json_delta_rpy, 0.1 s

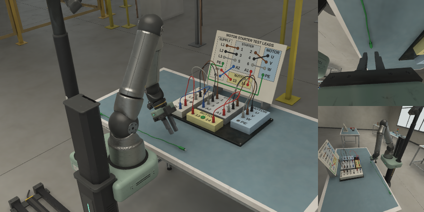R 329 19 926, 0 -56 -83, 100 0 1, 20. Base. Camera -710 -1002 1888, 60 63 -49, 70 -71 -7

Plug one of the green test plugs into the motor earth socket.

{"arm": {"position": {"x": -0.5, "y": -9.5, "z": -10.1}, "rotation": {"roll": -2.6, "pitch": -0.1, "yaw": 0.4}, "grip": 0.22}}
